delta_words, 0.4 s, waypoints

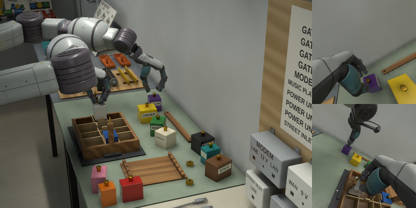R -248 716 1707, 6 100 -4, 99 -5 10, 6, tips 22 44 153, 33 73 154, 9 68 155. L -27 752 1911, -1 100 1, -93 0 -37, 31, tips 21 -32 153, 34 -84 155, 9 -84 155. Base. Camera 1708, -1 40 92, 100 2 0

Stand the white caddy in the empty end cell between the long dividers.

R down 14 near 1 tipaway 0 close 6t500504499i500498500m500498498 L right 0 open 1t500500500m500499500 B500500500
